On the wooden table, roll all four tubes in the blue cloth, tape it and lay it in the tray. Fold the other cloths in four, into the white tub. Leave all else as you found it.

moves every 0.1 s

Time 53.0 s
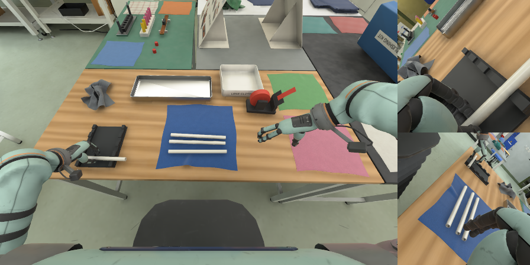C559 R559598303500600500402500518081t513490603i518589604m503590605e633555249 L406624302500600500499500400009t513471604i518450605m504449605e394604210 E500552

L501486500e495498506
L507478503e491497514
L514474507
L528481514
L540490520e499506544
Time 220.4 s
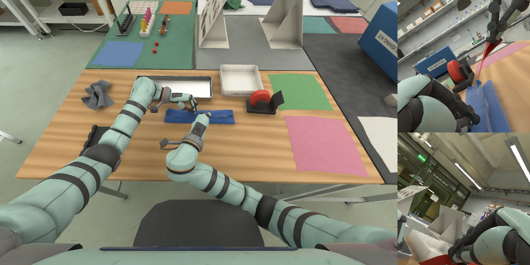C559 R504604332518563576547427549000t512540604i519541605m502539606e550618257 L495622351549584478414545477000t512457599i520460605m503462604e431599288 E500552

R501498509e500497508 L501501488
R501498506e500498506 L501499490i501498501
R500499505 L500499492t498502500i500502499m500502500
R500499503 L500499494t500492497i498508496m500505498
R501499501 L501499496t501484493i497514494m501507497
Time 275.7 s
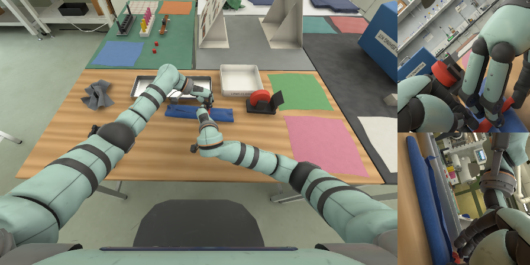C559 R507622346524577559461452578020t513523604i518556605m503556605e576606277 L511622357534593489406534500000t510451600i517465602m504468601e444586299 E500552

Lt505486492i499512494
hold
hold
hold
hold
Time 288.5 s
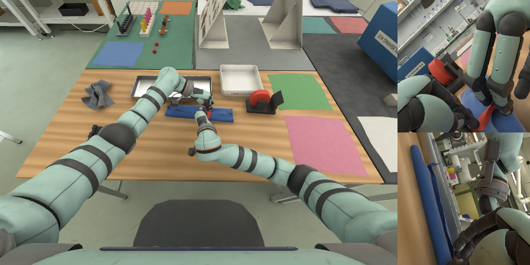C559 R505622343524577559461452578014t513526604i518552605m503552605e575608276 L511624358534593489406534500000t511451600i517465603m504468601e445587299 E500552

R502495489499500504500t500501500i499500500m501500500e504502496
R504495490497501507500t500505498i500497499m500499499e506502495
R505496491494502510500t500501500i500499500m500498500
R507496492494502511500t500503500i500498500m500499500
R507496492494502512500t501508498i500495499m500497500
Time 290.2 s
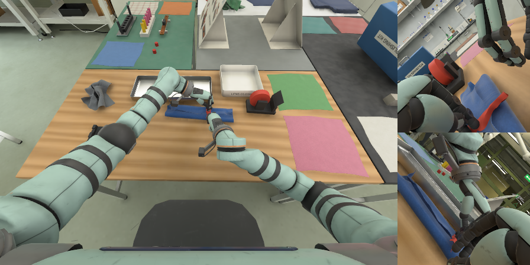C558 R511619333493591541484458589007t512529604i518549605m504549606e583611265 L511624358534593489406534500000t511451600i517465603m504468601e445587299 E500552

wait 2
L500503498
L500501498
L499499498
L499495497
L500492495
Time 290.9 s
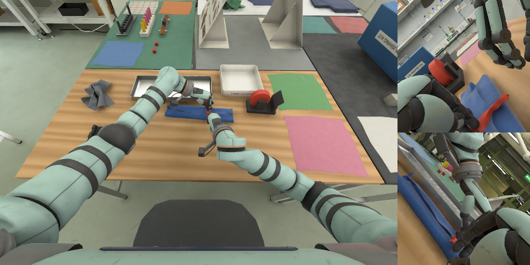C559 R511619333493591541484458589007t512529604i518549605m504549606e583611264 L511623357534593489406534500000t511451600i517464603m504468602e444587298 E500552

L500491493
L500494491
L500497490
L499497492
L499498493t502512505i501494502m499490503
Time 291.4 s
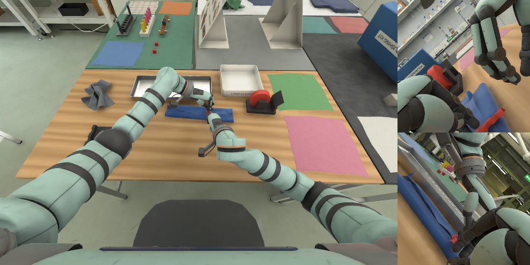C559 R511619333492591541484458589007t512529604i518549605m504549606e583611264 L511621353534593489406534500000t511451600i517464603m504468602e441591296 E500552

L500498495t501512505i501494501
L500499497i501496500m498490503
Lt501509504i501498499
L500498498t500508503m498492503
Lt500508503i501499500
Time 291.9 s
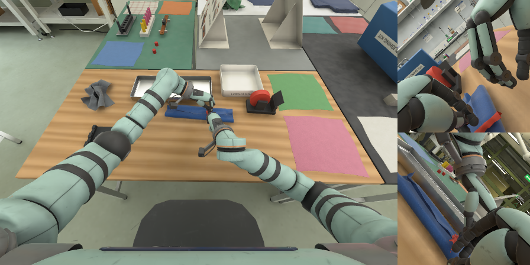C559 R511619333493591541484458589007t512529604i518549605m504549606e583611264 L511621352534593489406534500000t511452601i518462602m504464601e440592295 E500552

Lt499511504i502497502
Lt499511504
hold
hold
Lt498510503
hold
Li501498500
Lt497510503i502498501
hold
Lt497509503
Lt497506502i501501500m499495503
Li500501500
Lt497509503i500499500m499494503
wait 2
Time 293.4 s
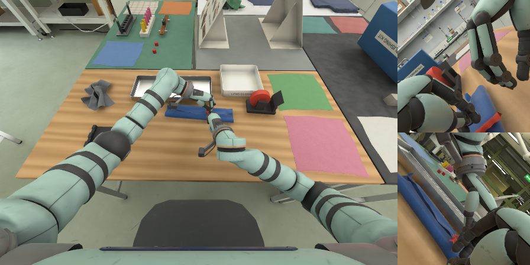C559 R511619333493591541484458589007t512529604i518549605m504549606e583611264 L511621352534593489406534500000t512454603i521460604m503462601e440592295 E500552

hold
hold
hold
Lt496508502
Lm500495503
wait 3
Lt495507502i501500501
hold
Lt495508502
Li500499500
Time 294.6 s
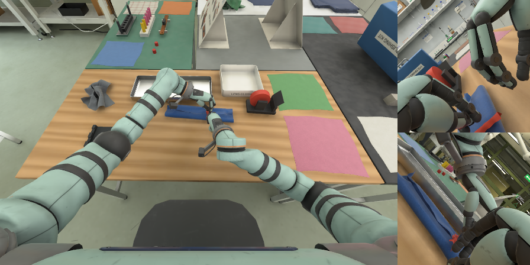C559 R511619333493591541484458589007t512529604i518549605m504549606e583611264 L511621352534593489406534500000t513455602i522459605m504462601e440592295 E500552

hold
Lt495505501i500501499m500496502
hold
L499500499
L499501499502500500500
L500502498504500500500
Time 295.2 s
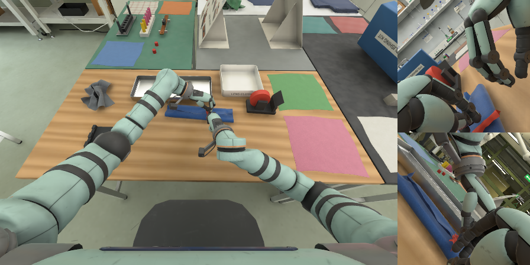C559 R511619333493591541484458589007t512529604i518549605m504549606e583611264 L511622352534594491406534500000t513455602i522460604m504462601e440592295 E500552

L500503498505500500500
L499504498506500500500
L499504498506500500500t497496498i498507498m500503501
L499504499505500500500t499487493i496513495m500506500
L500503499504500500500t500483490i496514493m501507499
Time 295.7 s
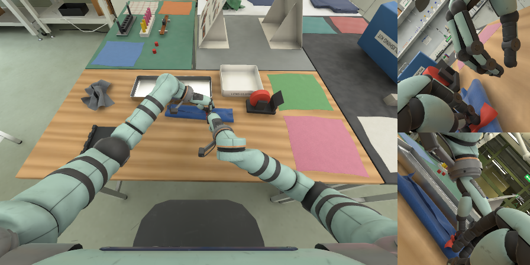C559 R511619333493591541484458589007t512529604i518549605m504549606e583611265 L511624352534594500406534504000t512453601i518461604m504466601e439595293 E500552

L499503498i497514492
L499503499501500500500t504484491i501517491e498500501
L499503500i502514492m500502500e498499502
Li501514493
Lt505485491
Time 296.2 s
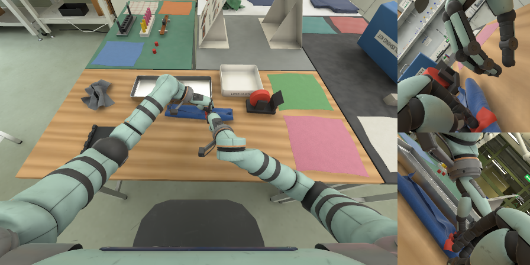C559 R511619333493591541484458589007t512529604i518549605m504549606e583611265 L511624352534594502406534504000t510453601i516463603m504468600e438595293 E500552

Lt505485491m500503500
hold
Lt505484491i499514493
Lt505484491
hold
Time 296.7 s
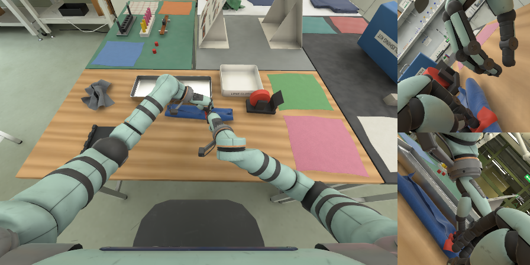C559 R511619333493591541484458589007t512529604i518549605m504549606e583611265 L511624352534594502406534504000t511453601i517464603m504468601e437595293 E500552

hold
L499502499
L499501499
L499499499
L499496498
L499493497
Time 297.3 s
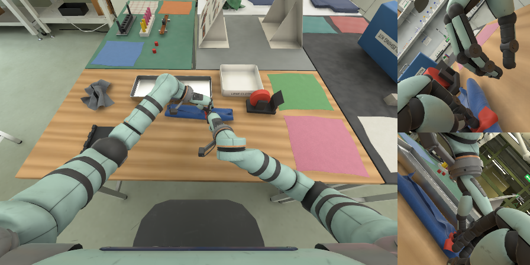C559 R511619333493591541484458589007t512529604i518549605m504549606e583611264 L511623351534594502406534504000t511453601i517464603m504468602e437595292 E500552

L499493495
L498496493
L498500493
L499503496
L499505498
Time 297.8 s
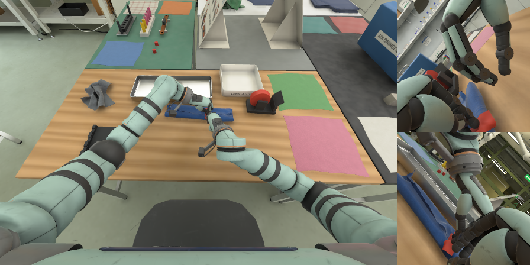C559 R511619333493591541484458589007t512529604i518549605m504549606e583611265 L510623349534594502406534504000t511453601i517464603m504468601e435597291 E500552

L500505499
L500504499
L499504499
hold
hold
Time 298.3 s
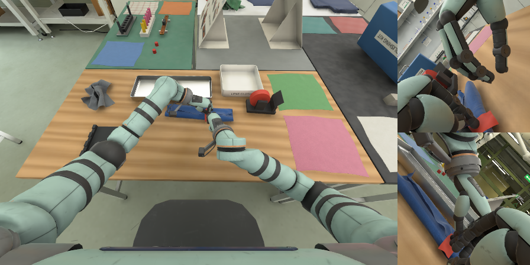C558 R511619333493591541484458589007t512529604i518549605m504549606e583611265 L510624350534594502406534504000t511453601i517464603m504468601e435597291 E500552

L500504500
hold
hold
hold
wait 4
R502498500499501500500t500496500i500505500m500504500
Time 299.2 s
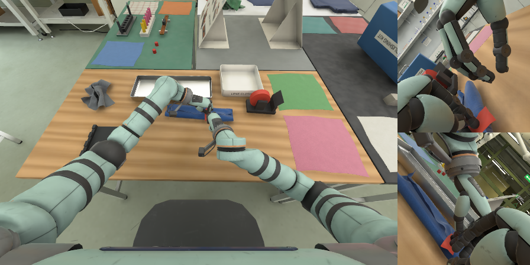C559 R511619333493591541484458589007t512529604i518549605m504549606e583611265 L510624350534594502406534504000t511453601i517464603m504468601e436597291 E500552

R505496500498501500500t500490500i500510500m500510500
R510493501496502499500t500485500i500515500m500515500
R515491501494503499500t500482500i500517500m500516500
R519489502493504499500t500481500i500518500m500518500
R521489504492504499500t500481500i500518500m500518500e501498504
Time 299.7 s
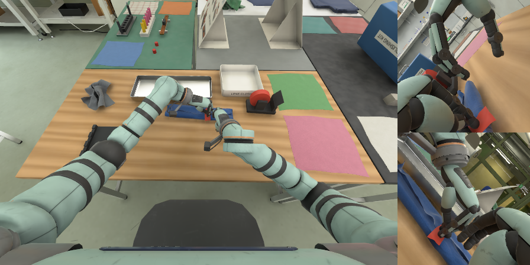C559 R518616334495594533488466593046t512510605i518569605m503568606e584611265 L510624350534594502406534504000t511453601i517464603m504468601e436597291 E500552

R521490507491504499500t501484500i500518500m500519500e500496507
R521490510491505499500t501487499m500514499e498496508
R520492513492505499500i500507499m500508499
R519494516493504499500t500496499
R518494516493504499500
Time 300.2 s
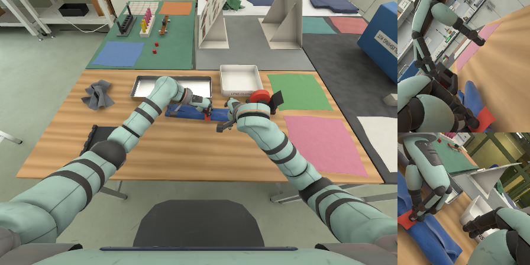C558 R530612339498598518496482598081t513492604i518587605m503588605e583609269 L510624350534594502406534504000t511453601i517464603m504468601e436597291 E500552

R516495515494503499500
R512496512495502499500
R509497509496502499500
R506497506498502500500
R504498504499501500500
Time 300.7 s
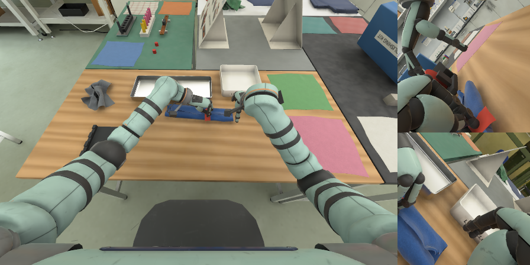C558 R536610345500600509500491600081t513492604i518588605m503588605e583607274 L510624350534594502406534504000t511453601i517464603m504468601e436597291 E500552

hold
hold
hold
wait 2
L499503499
L499502499
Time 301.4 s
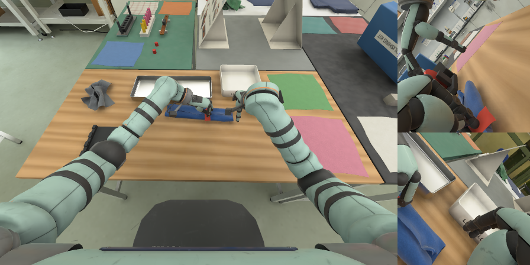C559 R537611346500600509500491600081t513492604i518588605m503588605e583606274 L510624350534594502406534504000t511453601i517464603m504468601e435597291 E500552

L500499499
L500496498
L499494497501500500500
L499492497502500500500
L500493496506500501500
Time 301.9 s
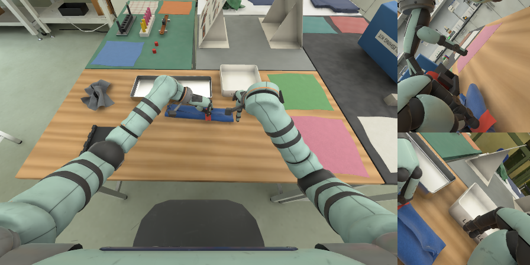C559 R537610345500600509500491600081t513492604i518588605m503588605e583606273 L510622349534594504406533505000t511453601i517464603m504468602e434597290 E500552

L501496494511500502500
L501498494514500502500
L500498494514499502500t501510504i501494501m499490503
L500499494514499502500m499489503
L500499494514500502500t501509504i501495500m498490503
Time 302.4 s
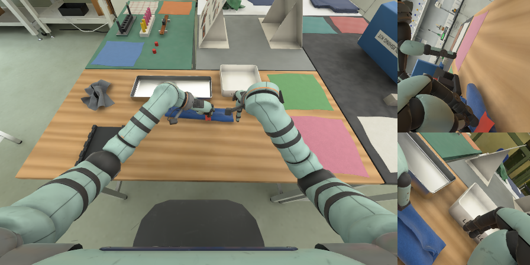C559 R537611345500600509500491600081t513492604i518588605m503588605e583606273 L510622347530591529405527512000t511453601i518461603m504466600e431602285 E500552

L500499493513500502500t501507503i501498500
L500500493513499502500t500507503i501499500m498493504
L500500495514499502500t500507503
L500500495513500502500i501500501
L500502496509500501500t499510503i502497502m498493504
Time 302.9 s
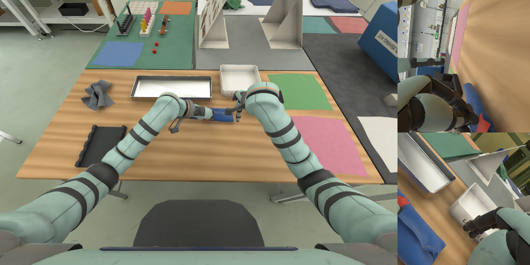C559 R537611345500600509500491600081t513492604i518588605m503588605e583606274 L510622345526582551404520517000t511453602i519460603m503464601e429607278 E500552

L500504498t498511503
L500504499502500500500
L500504499t499502500i499505498m499500502
Lt501492496i497511495m500503501
L500500499t502484490i497515493m500506499
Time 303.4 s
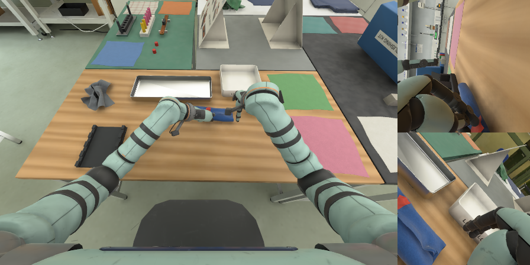C559 R537611345500600509500491600081t513492604i518588605m503588605e583606274 L510624345526581553404519518000t510453601i516462603m504467601e429609276 E500552

Lt503484490i498514493m500505498
Li501513493
hold
Lm500502500
L499499499i499511494
